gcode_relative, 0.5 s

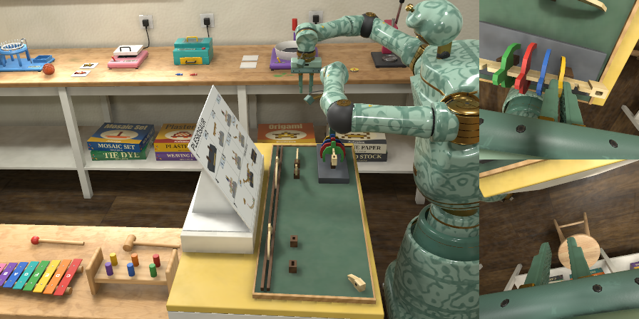R 525 -316 180, 0 0 -100, 100 1 0, 24. L 432 -78 116, -1 1 -100, 3 -100 -1, 5. Base. Camera 516 1536 927, 13 -86 -49, -99 -12 -5

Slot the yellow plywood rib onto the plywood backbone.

T2 G91 G1 X-0.7 Y0.2 Z-1.4 A0.0 B0.0 C0.0 S20.3
